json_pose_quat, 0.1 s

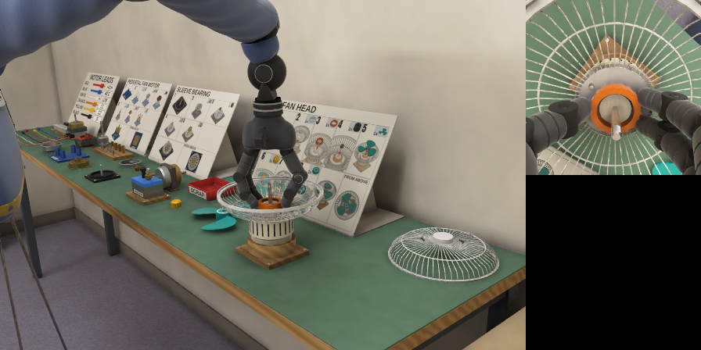R 669 -376 129, 0 0 -100, -77 64 0, 44, tips 0 -33 176, 15 33 178, -15 34 178. Base. Camera 278 -1352 490, 34 90 -28, 93 -37 -4
{"arm": {"position": [0.669, -0.376, 0.129], "rotation": [0.001, 0.425, -0.905, -0.002], "gripper": 0.044, "thumb": [0.000, -0.033, 0.176], "index": [0.015, 0.033, 0.178], "middle": [-0.015, 0.034, 0.178]}, "base": [0.000, 0.000, 0.000]}

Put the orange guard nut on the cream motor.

{"arm": {"position": [0.668, -0.376, 0.127], "rotation": [-0.001, 0.221, -0.975, -0.001], "gripper": 0.029, "thumb": [0.000, -0.018, 0.172], "index": [0.015, 0.021, 0.175], "middle": [-0.015, 0.022, 0.176]}}
